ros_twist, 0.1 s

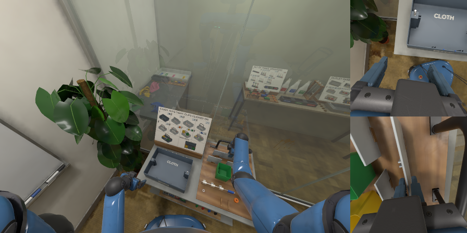R 548 -433 134, 0 0 -100, 95 -32 0, 15. L 346 229 238, 42 -9 -90, -39 -92 -9, 94. Base. Camera 112 0 994, 71 0 -71, 0 -100 0

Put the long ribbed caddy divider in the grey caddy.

right_twist: {linear: {x: 0.000, y: 0.000, z: 0.000}, angular: {x: 0.00, y: 0.00, z: 0.00}}
right_gripper: {position: 0.000}
left_twist: {linear: {x: 0.000, y: 0.000, z: 0.000}, angular: {x: 0.00, y: 0.00, z: 0.00}}
left_gripper: {position: 0.094}
cmd_vel: {linear: {x: 0.000, y: 0.000}, angular: {z: 0.00}}
